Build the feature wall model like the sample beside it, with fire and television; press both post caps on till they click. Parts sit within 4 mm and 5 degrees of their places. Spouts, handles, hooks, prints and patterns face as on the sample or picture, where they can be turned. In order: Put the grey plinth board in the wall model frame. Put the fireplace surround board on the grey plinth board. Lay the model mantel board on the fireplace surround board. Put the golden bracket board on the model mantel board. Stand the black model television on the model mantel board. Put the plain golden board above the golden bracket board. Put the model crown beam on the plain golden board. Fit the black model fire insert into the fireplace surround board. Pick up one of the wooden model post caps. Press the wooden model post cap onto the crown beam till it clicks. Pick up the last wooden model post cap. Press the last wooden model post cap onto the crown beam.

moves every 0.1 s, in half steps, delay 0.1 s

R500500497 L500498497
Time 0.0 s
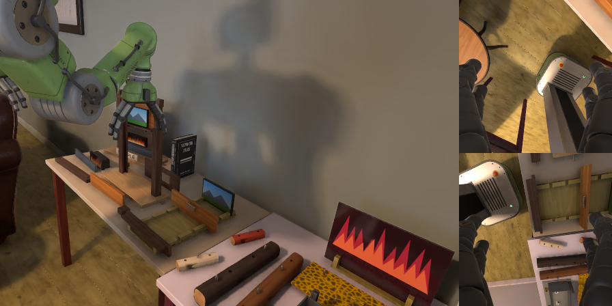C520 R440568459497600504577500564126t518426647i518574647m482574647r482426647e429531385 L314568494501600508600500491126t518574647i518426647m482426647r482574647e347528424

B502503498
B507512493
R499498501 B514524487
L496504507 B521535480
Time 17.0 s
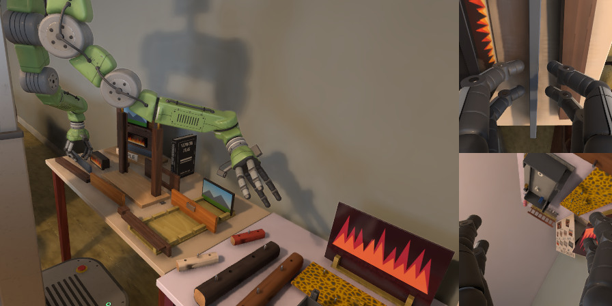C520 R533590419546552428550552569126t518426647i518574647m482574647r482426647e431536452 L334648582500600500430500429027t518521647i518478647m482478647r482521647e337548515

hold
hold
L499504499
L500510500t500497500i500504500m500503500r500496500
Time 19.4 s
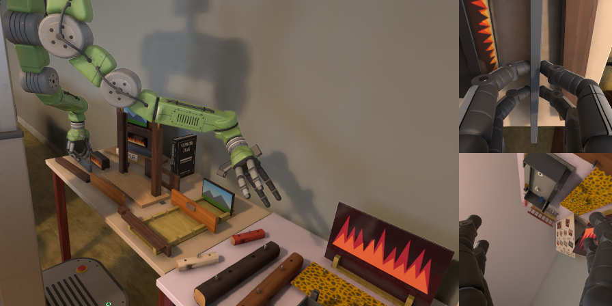C520 R533590420546552428550552569126t518426647i518574647m482574647r482426647e431536452 L334648582500600500429500429005t518510646i518489647m482489646r482510647e337548514

L499464499
L499474499
L500486500
hold
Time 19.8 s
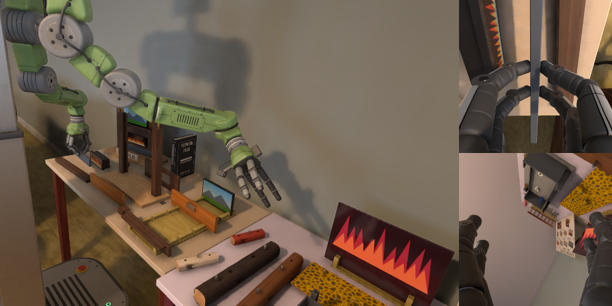C520 R533590419546552428550552569126t518426647i518574647m482574647r482426647e431536452 L334640582500600500429500429005t518510646i518489647m482489646r482510647e337547511

hold
hold
L501484501
L507468504
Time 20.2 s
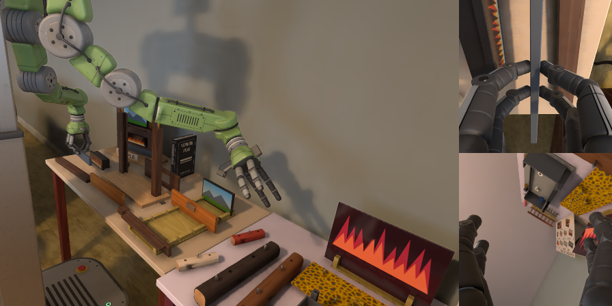C520 R533590419546552428550552569126t518426647i518574647m482574647r482426647e431536452 L335640582500600500429500429005t518510646i518489647m482489646r482510647e337547511

L522452515
L536440524
L546428531500500503500
L551424537
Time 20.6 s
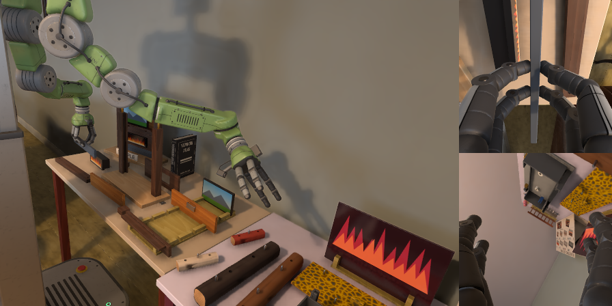C520 R533590419546552428550552569126t518426647i518574647m482574647r482426647e431536452 L341628586499600500429500429005t518510646i518489647m482489646r482510647e337546511

L554422537
L554420537500502500500
L556420535e509492541
Re503492500 L557422534499500501500e513492546
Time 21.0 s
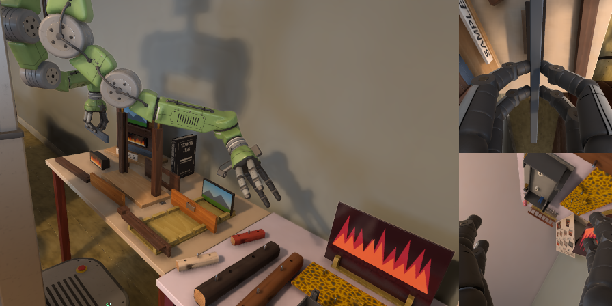C520 R533590419546552428550552569126t518426647i518574647m482574647r482426647e431536452 L352612593498600501429499430005t518510646i518489647m482489646r482510647e338544517

L557422531500500503500
L559420527
L562422522
L563422517500500503500
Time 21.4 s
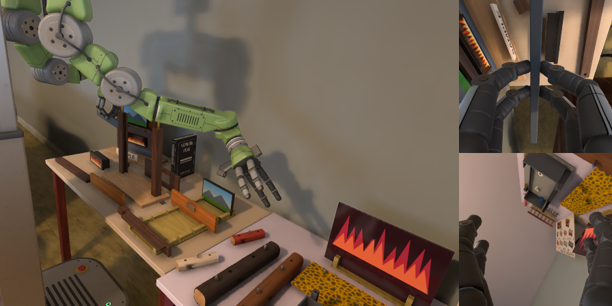C520 R533590419546552428550552569126t518426647i518574647m482574647r482426647e431535452 L367593600496600501429498430005t518510646i518489647m482489646r482510647e342539528

L566424509
L571426499501498501500
L574430485501498501500
L573438472500498503500
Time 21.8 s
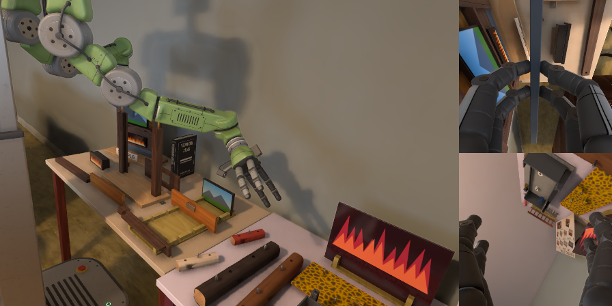C520 R533590419546552428550552569126t518426647i518574647m482574647r482426647e431535452 L380579601494600502430497429005t518510646i518489647m482489646r482510647e347534533

L573450458
L574462444500498500500
L570474434499498499500
L566482427497498497500
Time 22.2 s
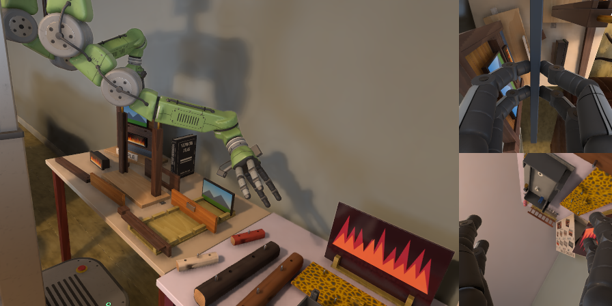C520 R533590419546552428550552569126t518426647i518574647m482574647r482426647e431535452 L397569590492600502430496428005t518510646i518489647m482489646r482510647e352527533

Re501502501 L563490421494500497500e508470479
L559498420494500497500
L557502418496498496500
L555506418496498496500
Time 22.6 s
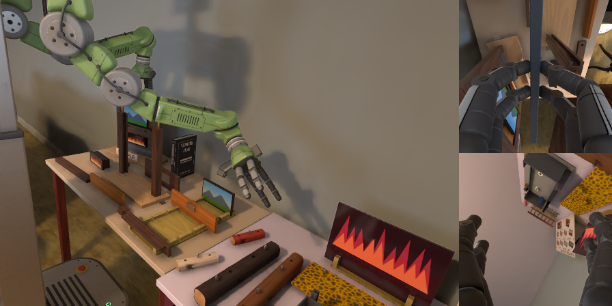C520 R533590419546552428550552569126t518426647i518574647m482574647r482426647e431535452 L412568571494600500431495428005t518510646i518489647m482489646r482510647e354521527

L553506417495500494500
L549506418495500494500
L530506424
L509508434497500497500
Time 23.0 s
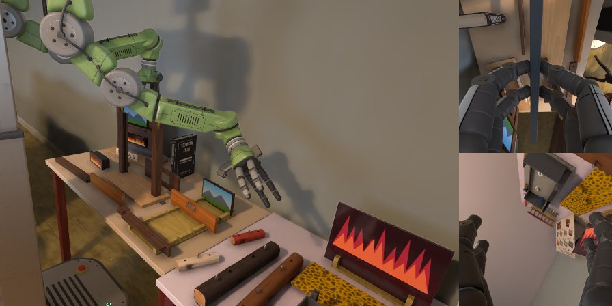C520 R533590419546552428550552569126t518426647i518574647m482574647r482426647e431535452 L421569555496600497431495428005t518510646i518489647m482489646r482510647e355520524

L489508442e472512479
L475508450497500497500
L471506464
L478502477
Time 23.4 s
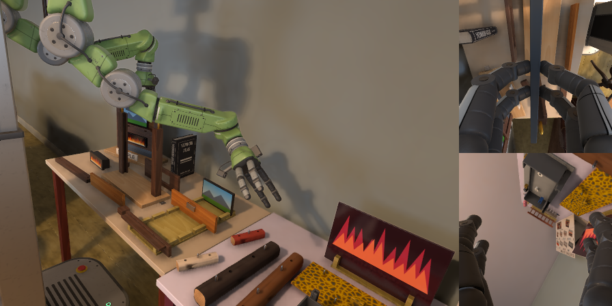C520 R533590419546552428550552569126t518426647i518574647m482574647r482426647e431536452 L419571543498600496431496428005t518510646i518489647m482489646r482510647e350522520

L488502490
hold
L497500500
hold
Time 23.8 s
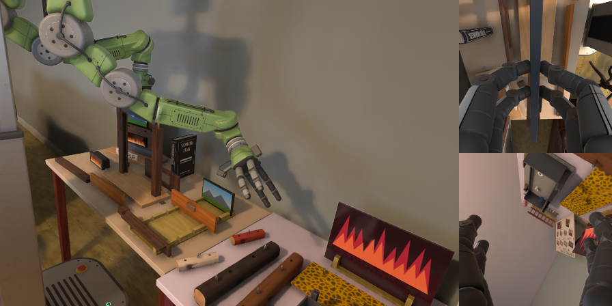C520 R533590419546552428550552569126t518426647i518574647m482574647r482426647e431535452 L417572542498600496431495428005t518510646i518489647m482489646r482510647e347522519

hold
hold
hold
L494498500
hold
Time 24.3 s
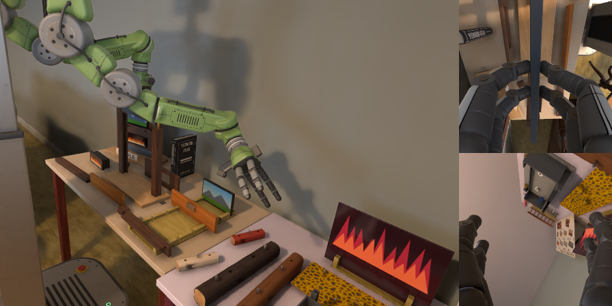C520 R533590419546552428550552569126t518426647i518574647m482574647r482426647e431536452 L417571541498600496431495428005t518510646i518489647m482489646r482510647e347522519

hold
hold
L499504499
L501512499i500529484m500528484r500471484
L500516500501498501500
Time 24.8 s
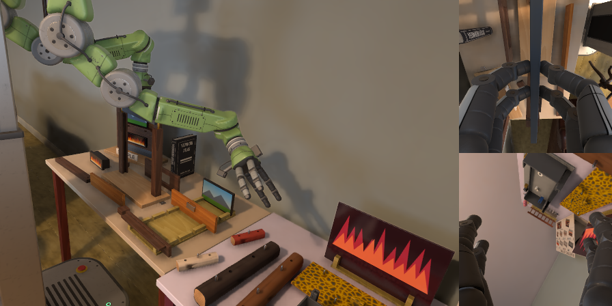C520 R533590419546552428550552569126t518426647i518574647m482574647r482426647e431536452 L417572541498600496431495428005t518510646i518489647m482489646r482510647e346522518

L497516500
L496516498501500499500
L499514499
hold
